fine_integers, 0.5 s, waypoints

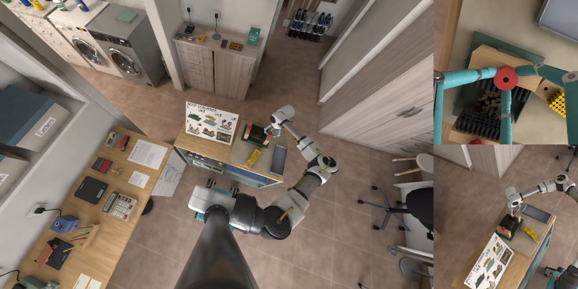R 648 -218 134, 0 0 -100, -99 16 -1, 29, tips 0 -21 198, 18 11 199, -18 11 199. Base. Camera 30 12 1185, 34 13 -93, 34 -94 0
64804,-21752,13360,-20412,23866,-100,2907,0,-2085,19816,1850,1072,19857,-1757,1070,19880,0,0,0

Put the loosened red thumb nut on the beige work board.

64803,-21823,14327,-25675,18107,-159,1417,0,-488,19316,-150,-234,19058,443,-329,18979,1,19,0
